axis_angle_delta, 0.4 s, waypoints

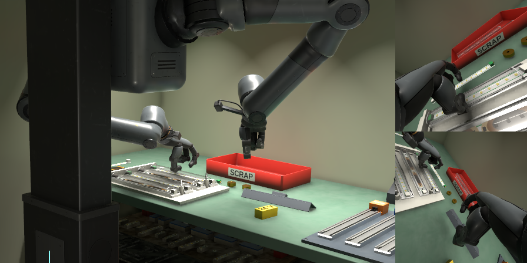R 409 -110 997, 0 0 -100, 87 49 0, 19, tips 17 22 107, 26 71 109, 6 44 74, -13 40 67. L 488 197 897, 16 -1 -99, -99 -7 -16, 18, tips 16 -23 104, 26 -71 109, 6 -44 74, -13 -40 66. Base. Camera -890 -1034 1331, 75 64 -16, 65 -76 2

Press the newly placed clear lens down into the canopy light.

right position: 0.4 0.1 -0.2; rotation: -0.47 0.88 -0.02 0.2; gripper: 2.0; thumb: 0.0 0.0 0.0; index: 0.0 0.0 0.0; middle: 0.0 0.0 -0.1; ring: 0.0 0.1 -0.1
left position: 0.2 0.1 -1.7; rotation: 0.48 0.70 0.53 0.8; gripper: 2.0; thumb: 0.2 0.3 0.5; index: 0.0 0.0 0.1; middle: 0.0 0.0 -0.1; ring: 0.0 0.0 0.0
base: 0.0 0.0 -0.1
